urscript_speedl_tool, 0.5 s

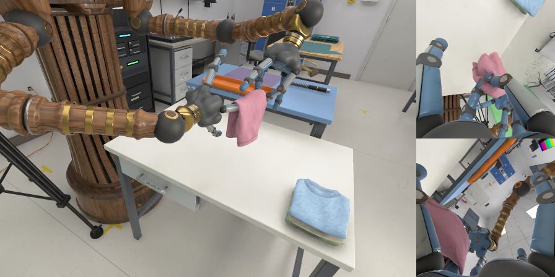R 69 290 686, 53 4 85, -5 -100 7, 195, tips 0 -141 158, 125 0 171, 0 140 161, -110 -3 179. L 197 278 657, -39 87 -31, 62 0 -78, 0, tips 0 9 180, 115 0 177, 0 -11 182, -116 0 177. Base. Camera 1231, 4 57 82, 100 -6 0

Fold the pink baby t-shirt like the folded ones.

speedl(in_tool([-0.001, 0.001, 0.000, -0.03, 0.00, 0.00]), a=5) # right
rq_move(0) # right
set_thumb([0.000, 0.000, 0.000]) # right
set_index([0.000, 0.000, 0.000]) # right
set_middle([0.000, 0.000, 0.000]) # right
set_ring([0.000, 0.000, 0.000]) # right
speedl(in_tool([-0.006, 0.001, -0.007, 0.00, 0.01, 0.00]), a=5) # left
rq_move(255) # left
set_thumb([0.000, 0.000, 0.000]) # left
set_index([0.000, 0.000, 0.000]) # left
set_middle([0.000, 0.000, 0.000]) # left
set_ring([0.000, 0.000, 0.000]) # left
set_base([0.000, 0.000, 0.000])
